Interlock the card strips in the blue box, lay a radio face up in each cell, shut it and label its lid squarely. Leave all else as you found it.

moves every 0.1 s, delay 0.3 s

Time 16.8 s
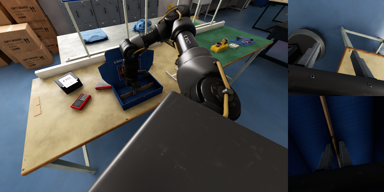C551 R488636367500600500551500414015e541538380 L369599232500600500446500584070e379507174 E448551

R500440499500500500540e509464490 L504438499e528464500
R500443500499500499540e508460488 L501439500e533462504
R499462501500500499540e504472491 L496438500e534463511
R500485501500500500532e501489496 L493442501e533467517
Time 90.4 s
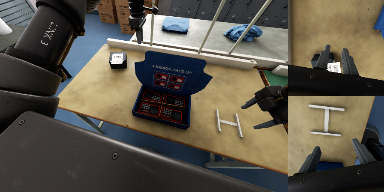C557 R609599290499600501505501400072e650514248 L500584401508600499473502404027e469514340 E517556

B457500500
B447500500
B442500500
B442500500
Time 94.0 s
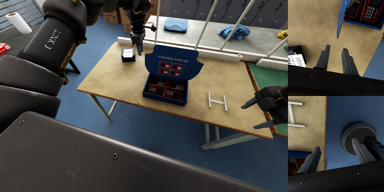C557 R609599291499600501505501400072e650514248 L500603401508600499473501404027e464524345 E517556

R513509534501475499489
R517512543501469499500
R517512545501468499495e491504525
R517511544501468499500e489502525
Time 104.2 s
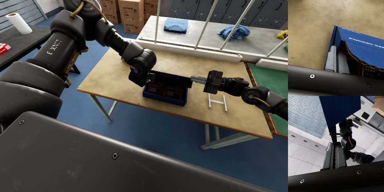C556 R566601345403497525480566427002e647582262 L511623369519571568597497475004e457537349 E517556

hold
L498495497e502491498
Re501497501 L494487490e508476494
L488481485498500501500e504468492
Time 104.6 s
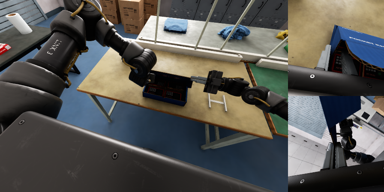C557 R566601345403497525479566427002e647582262 L511624369519572567597498475024e457537349 E517556

L483480484495500502500e487470495
R500503497506500498500 L477488488488501504500e466480498
R499507494519500495500 L473498493481502507500
R498510492529500492500 L481509488476502508485
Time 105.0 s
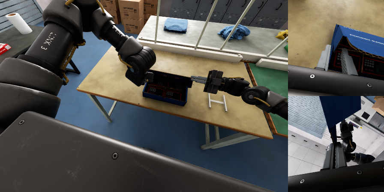C556 R565601345403497525479566428002e647581262 L507618364518573566597498475024e459529347 E517556

R498512492533499490500 L499519474475502507500
R499513494535499490500 L516524465477501507476
R500513496536500490500 L525524464480500506500
R500514498536500490500 L531524468485500504500
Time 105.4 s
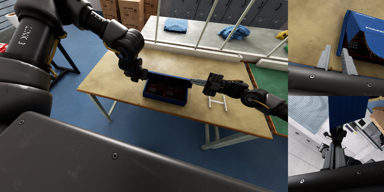C557 R566604343403498525485585450002e649581262 L499619359512590543596500473021e444524347 E517556

R500515498536500489500 L535523474491500502500e541516499
R499517499538500489500 L538522477495500501500
R499519499538500489500e497496508 L540521479497500501500
R500520499538500489500 L532516484497500501500
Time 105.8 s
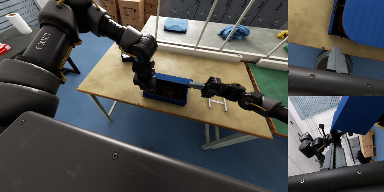C557 R565610341403500524501600504002e648580263 L512630343505598517596500473000e458532348 E517556

R500520500537500489500 L515508493
R500520500536500489500
R499520500535500489500
R499520499531500491500
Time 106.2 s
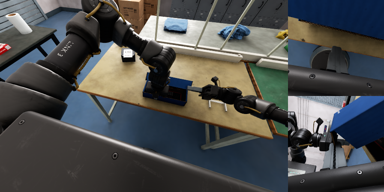C557 R564618340403501524515582555002e646580266 L524636337503599513596500473000e472537346 E517556

R499519498527500492500
R499517498520500494500 L501501501
R498514497513500496500 L501502503
R498509498507500498500 L500502503
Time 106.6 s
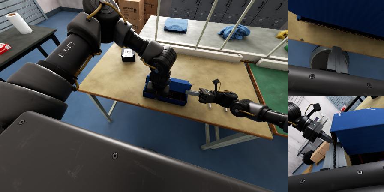C557 R564626340403503525524547585002e644582268 L524636337504599513596500473000e472537346 E517556

R499504499
hold
hold
hold
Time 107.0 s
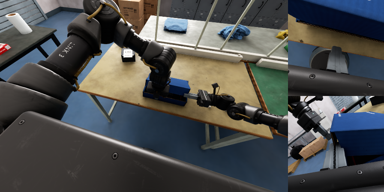C557 R564630339403503526525535590002e643584268 L524637338504599513596500473000e472538346 E517556

hold
hold
L499499500
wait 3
L503506512497500501500
L506511522493501502500
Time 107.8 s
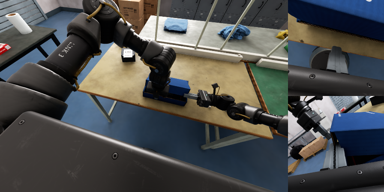C557 R564630339403503526525536590002e643584268 L524637338504599513596500473000e472538346 E517556

L506512522492501502500
L504510515493500502500
L502508507496500501500
L501507502
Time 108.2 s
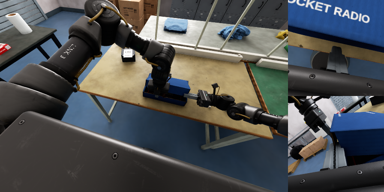C557 R564630339403503526525536590002e643584268 L526640344502600506596500472000e472541346 E517556

L500507500
L499507500
hold
hold
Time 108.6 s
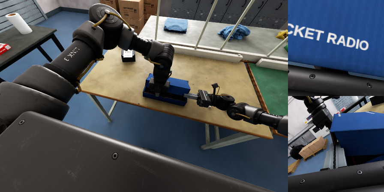C556 R564630339404503526525536590002e643584268 L526643346501600502596500472000e473544347 E517556

R499500500501499500509
hold
hold
R499500500501500499500
R500500501501500499509
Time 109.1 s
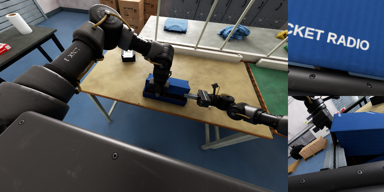C556 R564630339403503526525536590002e643584268 L526643347501600502596500472000e473544347 E517556

R501500500500500500500
R506500499500500500509
R513500497
R525500494500500500509
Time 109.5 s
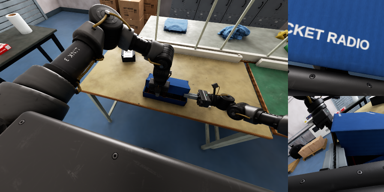C556 R564630339403503526525535590003e643584268 L526643347501600503596500472000e473544347 E517556

R533498493501500499500
R528489504504499490500
R517477518508497480497
R509468528511496473500
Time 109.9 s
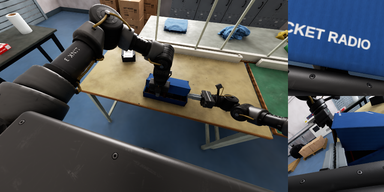C556 R573629337403504526526534590003e646583265 L526643347501600503596500472000e473544347 E517556

R505468530512496471500
R495475528510497475500e491448519 Le501504500
R482487524506498483500e487471520
R468498519503498491500e483490523
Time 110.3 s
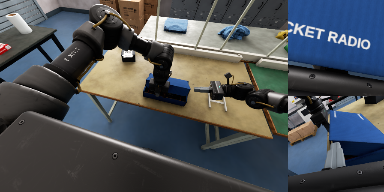C556 R578618346409533524529511595000e647557272 L527643347501600503596500472000e473544347 E517556

R462506514
R472513502
R489517492
R499518487
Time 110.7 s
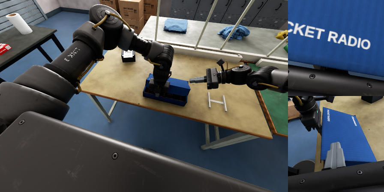C556 R566616354414546524527500596000e641551280 L527643347501600503596500472000e473544347 E517556

R500517488
R499518490
R498522490
R499523491
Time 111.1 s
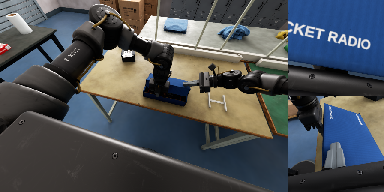C556 R563621351414545525528500596000e641554280 L526643347501600503596500472000e472544347 E517556

R499522492
R500515495
R500508498
hold
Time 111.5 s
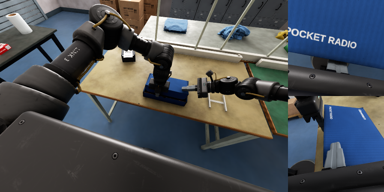C556 R562629347414545525528500596000e642559279 L527643346501600502596500472000e473544347 E517556

hold
R500504500 L499501500
R500508499 L498494497
R500514498 L496479489
R499517497 L493467483500498499510
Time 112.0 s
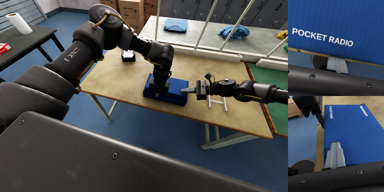C556 R562631346414545525528500596000e641560280 L526643346501600502596500472000e473544347 E517556

R498518494 L487471498500491495507
R498517493 L480482521499483491510
R498516493 L474494540498477487500e439502510
R497512494 L472501548498475484511
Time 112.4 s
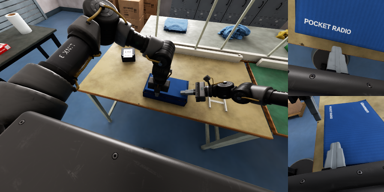C556 R562636345414545524527501596000e640564279 L524634341502600502597499474000e466537347 E517556

R499507496 L472504550499474484500
R501500497500501499510 L472503550499473484505
R507484495499501497507e510489490 L472503550499473484500
R515467492498502494522e519473480 L471503551499473484504
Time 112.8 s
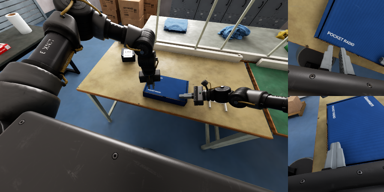C557 R561641342414545524527501596000e641566278 L514631357520598504598479507016e440540350 E517556

R532469483495504488500e523461473 L471503551501474485500
R547481473493506481533e525461467 L470502551504474486500
R556490468492507478500e523464463 L471502552508474487500
R558490467491508476531e516468466 L470502553511473488503
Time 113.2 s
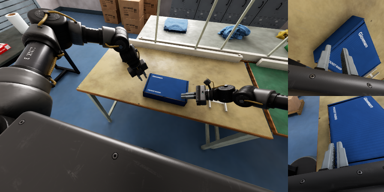C557 R566633339418551525530501595004e647557271 L502633379539591514580459543024e419549347 E517556

R555489469488508475500e509464476 L469502553512473489500
R552487471486509473510e501463488 L468501554512473489500
R547485473484509471500e493463502 L467502554512473489500
R543484475483510471508e486463513 L467502553512473489500
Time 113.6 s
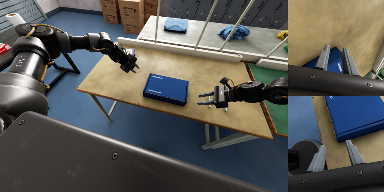C556 R585629328438574526539501592052e654546260 L491634399545582536555443561027e409555345 E517556

R541482477482510471500e482468521 L467501553512473489500
R537482479483510473500 L469501549512475490503
R523488487489506482500 L481501531508484493500
R509495495 L494501511
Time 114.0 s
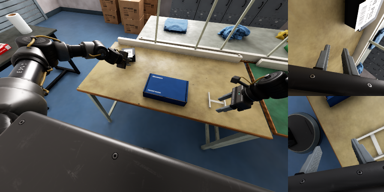C556 R605623316474596514552502585070e653532258 L477634421537567565519427565027e404563342 E517556

hold
hold
hold
R499500501 L501500500
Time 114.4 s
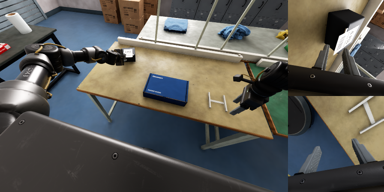C557 R616617310500600500560500580070e647524263 L467635435526556579496419559030e405569341 E517556

hold
hold
hold
hold
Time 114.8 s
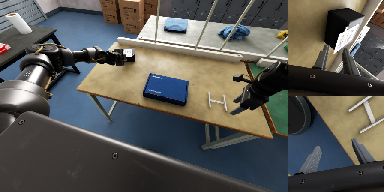C557 R615617310500600499560501580070e647524264 L468634434526556579496419559030e405569341 E517556

hold
hold
L501500500
L501500500
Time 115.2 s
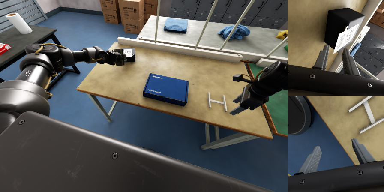C557 R615617310500600500560501580070e647524264 L468634435526556579496419559030e405569341 E517556

hold
hold
L503507510
L506514521
L508512525
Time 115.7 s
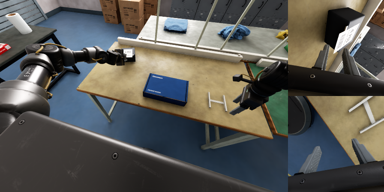C557 R615617310500600500560501580070e647524264 L468634435526556579496419559030e406570341 E517556

L507505522500499500469
L503498514
L500495506
L499493502
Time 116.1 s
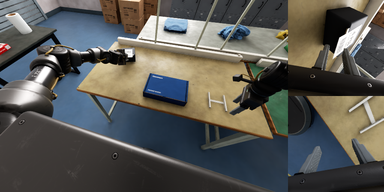C557 R615617310500600500560500580070e647524264 L470638441526556579496419559030e413573344 E517556

L500494501
L500501498
hold
hold
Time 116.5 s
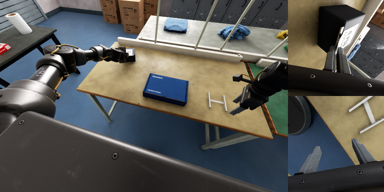C556 R615617311500600500560500580070e647524264 L471636446525555580495419558000e417572345 E517556

L500495501
L499489504e502489503
L499483506e501486503
L500483506
